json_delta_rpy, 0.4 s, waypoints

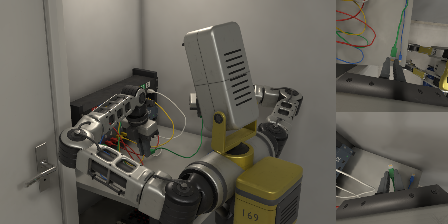R 460 -466 137, 42 -48 -77, -75 -66 0, 13. L 392 -50 150, 0 -24 -97, -100 2 0, 10. Base. Camera -525 983 832, 58 -73 -37, -78 -63 0

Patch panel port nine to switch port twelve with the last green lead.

{"right": {"position": {"x": 26.9, "y": 14.9, "z": 30.2}, "rotation": {"roll": 0.0, "pitch": 0.0, "yaw": 26.4}, "grip": 0.00}, "left": {"position": {"x": 10.4, "y": -44.4, "z": 34.9}, "rotation": {"roll": -0.2, "pitch": -0.1, "yaw": -7.7}, "grip": 0.00}, "base": {"forward": 0.2, "left": 0.1, "turn_left": 0.0}}
